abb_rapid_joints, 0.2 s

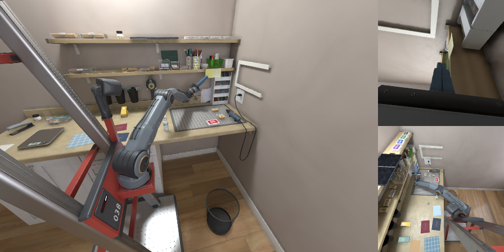R joints -61 60 53 41 -81 -53, 701 708 1108, 78 7 62, -6 100 -4, 0. Torso joints 418. Camera 262 -495 1351, 19 84 -51, 97 -22 -1
MoveAbsJ [-60.8,60.5,53.0,41.0,-80.6,-53.0], vmax, fine, tool0;
g_MoveTo 0.0;
Set_torso [418.1];

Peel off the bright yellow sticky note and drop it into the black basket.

MoveAbsJ [-60.1,56.1,61.1,40.6,-83.1,-50.1], vmax, fine, tool0;
g_MoveTo 0.2;
